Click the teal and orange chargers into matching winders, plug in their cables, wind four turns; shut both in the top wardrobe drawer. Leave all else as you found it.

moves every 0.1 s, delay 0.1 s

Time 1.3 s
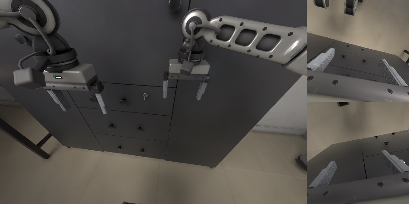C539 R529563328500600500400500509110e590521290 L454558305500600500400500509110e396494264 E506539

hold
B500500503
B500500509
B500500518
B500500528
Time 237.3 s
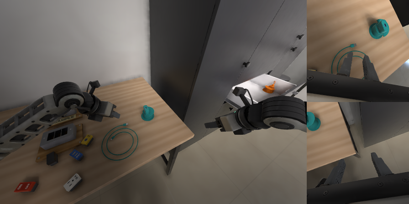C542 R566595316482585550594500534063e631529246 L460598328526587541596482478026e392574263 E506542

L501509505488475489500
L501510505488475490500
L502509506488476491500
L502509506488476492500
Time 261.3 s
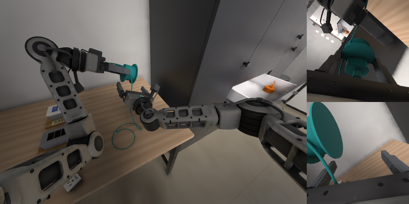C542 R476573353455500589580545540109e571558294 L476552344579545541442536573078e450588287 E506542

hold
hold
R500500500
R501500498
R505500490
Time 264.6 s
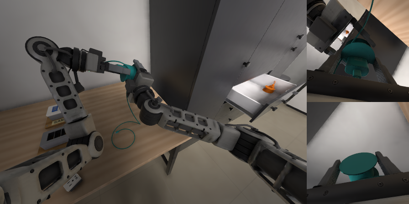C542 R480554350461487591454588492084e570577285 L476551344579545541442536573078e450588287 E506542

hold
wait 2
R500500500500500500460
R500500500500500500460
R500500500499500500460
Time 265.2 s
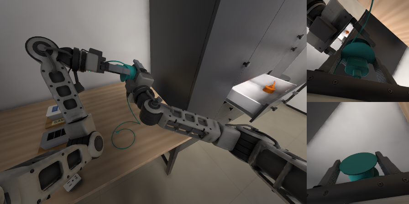C542 R480554350461487591454588492084e570577285 L476551344579545541442536573078e450588287 E506542

R500499500500500500490
R500499500500500500490 L500500500500500500532
R500500500500500500490
hold
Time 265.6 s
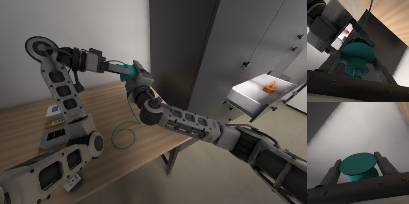C542 R480554351461488591454588492078e570577285 L476551344580545541442536573092e450588287 E506542

hold
R500500500497499499500 L500499500508505505500e487501499
R500501500492496497500 L500499500526514513500e457503493
R499501500488493494500 L499500500539522519500e435501488
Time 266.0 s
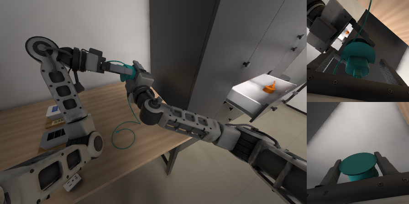C542 R480554351460490591455589490078e571577285 L476551344579546540443531576110e448588287 E506542

R499501499486492493500 L499501499544525522500e445496489
R499501499485492493500 L500500499545526522500
R500502499485492493500 L501500500545526522500
R499502499486492494500 L500500500544525522500
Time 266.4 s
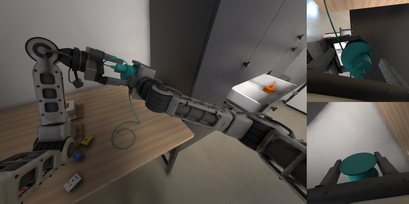C542 R480555350450512586466589468078e576567290 L476551344579545541475463590110e427587283 E506542

R499502499486492494500 L499500500544525522500
R499501498486492493500 L500500500545525522500e489497498
R500501498485492493500 L500500500545525522500
R500502498485492493500 L500500500544525522500
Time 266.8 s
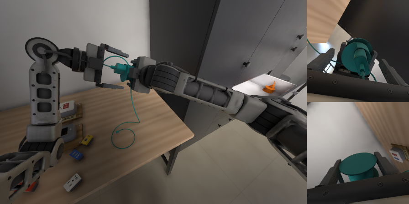C542 R480556350443534575480583447078e579556293 L476551344579545541524415547110e420585282 E506542

R500501499486492494500 L500499500544525522500e491495498
R500501498488493495500 L500499500544526522500
L500500500545526522500
L499500500545525522500
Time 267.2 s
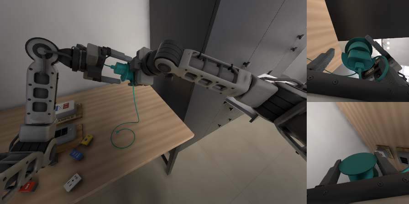C542 R480556349440554559495571430078e579546295 L476551344580545540557422474110e416584281 E506542

L500500499545525522500e494497498
L500500500544525522500
L500500500544525522500
L500500500545525522500
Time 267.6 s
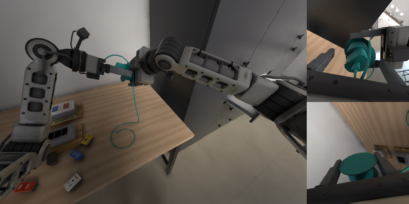C542 R480557349440555558496570429078e579546296 L476552344579545540553481417110e412582280 E506542

L500500500545525522500e495497499
L500500500544525523500
R500499500 L500499500544525523500
L500499500544526522500
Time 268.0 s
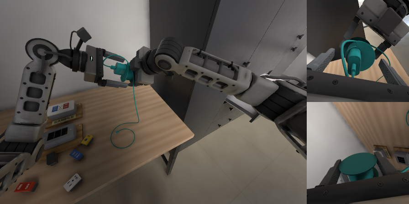C542 R480557349440555558496570429078e579546295 L476551344579545541514552415110e409580279 E506542

L500500499544526522500e497498499
L500501500545525522482
L500501500545525522500
L500500500536521518500
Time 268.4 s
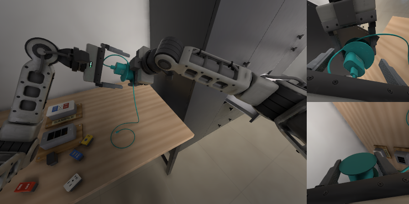C542 R480556349440555558496570429078e579546295 L476551344579545541465589469110e407579278 E506542

L500499500518511510500
L500500500505503503500
hold
L500500500500500500460
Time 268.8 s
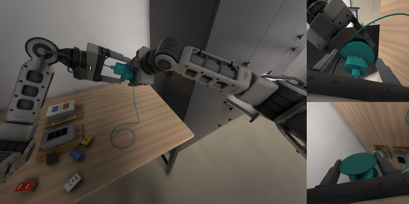C542 R480556349440555558496570429078e579546295 L476551344579546540448585507092e406577278 E506542

L500499500500500500460
L500500500500500500490
L500501499500500500490
R500499500500500500510 L500501499500500500490
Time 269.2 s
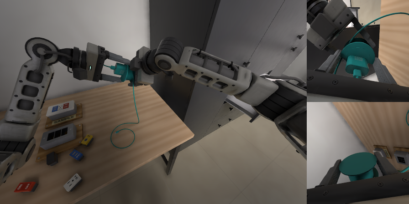C542 R480557349440555558496570429078e579546296 L476551344579545540448585507078e406577278 E506542

hold
hold
hold
R500501500501501501500 L500499500492495496500
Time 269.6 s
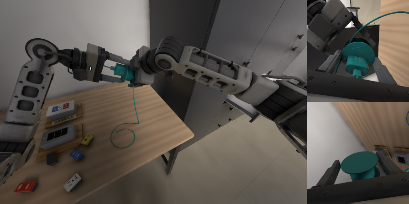C542 R480556349440555558496570429088e579546296 L476552344579546540448585507078e406578278 E506542

R499500500503502502500 L500499500475485487500e505503502
R499500500505503503500 L500499500462478480500
R499499499507504503500 L500499500457476478500
R499499499507504503500 L500500500456476478500
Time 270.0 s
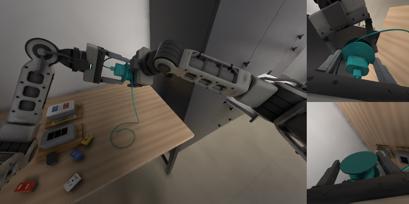C542 R479556349440552561493572431088e579548295 L476551344579545541460589479078e407579278 E506542

R499499500507504503500 L500499500457475478500e507504502
R499499500506503503500 L500499500457475479500
R499499500506503503500 L500500500457475479500
R499498500507504504500e500508498 L500500500457475478500
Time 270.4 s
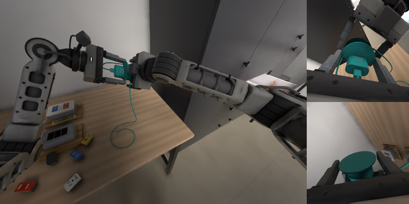C542 R479556349442541570485579441088e579552294 L476551344579546540512554416078e409580279 E506542

R500499500507504504500 L500500500457475478500
R501499501506504503500 L500499500456475478500e509505502
R500500501506504503500 L500499500456475478500
R500499500507503503500 L500500500457475478500
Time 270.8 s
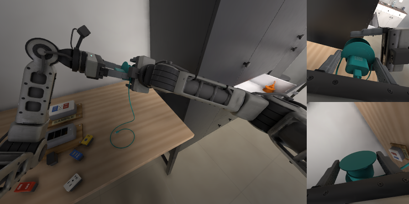C542 R479555349444531577478583450088e579556293 L476551344579546541552485416078e412582280 E506542

R500500500507503503500 L500500500457475478500
R501499500507504503500 L500499500457475478500e510505503
R500499500506504503500 L500499500457476479500
R500499500506504504500 L500499500457476478500
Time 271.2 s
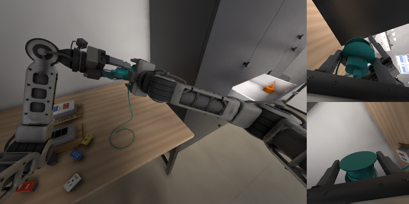C542 R479555349447520582471587460088e577561292 L476552344579545541559426468078e415583280 E506542

R501499501507504504500 L500500500456475478500
R501499500507504503500 L500500500456475478500e512504502
R501499500506504503500 L500499500457475479500
R501499500506503503500 L500499499457475478500
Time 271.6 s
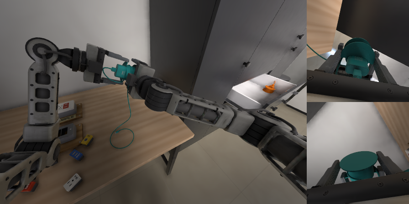C542 R479555350451509587464589470088e575567290 L476551344579545540529413541078e420585281 E506542

R501500501507503503500 L500500499457475478500e514505503
R501500501507504503500 L500500500456476478500
R501500500506504503500 L501499500456476478500
R501499500506504504500 L500499500457475478500
